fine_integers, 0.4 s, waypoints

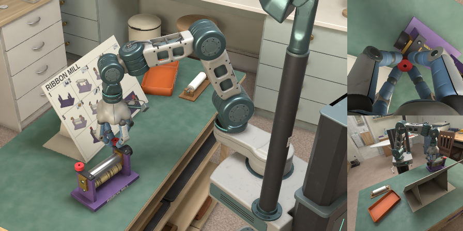R 402 366 136, 0 0 -100, 4 100 0, 21, tips 0 -20 156, 20 0 157, 0 20 157, -20 0 157. Base. Camera -579 1028 1090, 59 -55 -59, -67 -74 2
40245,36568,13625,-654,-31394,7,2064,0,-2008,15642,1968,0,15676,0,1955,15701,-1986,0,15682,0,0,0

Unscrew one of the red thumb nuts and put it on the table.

40249,36583,13711,13570,-28308,27,591,0,-1021,15162,298,0,14757,0,180,14775,-302,0,14761,0,-1,0
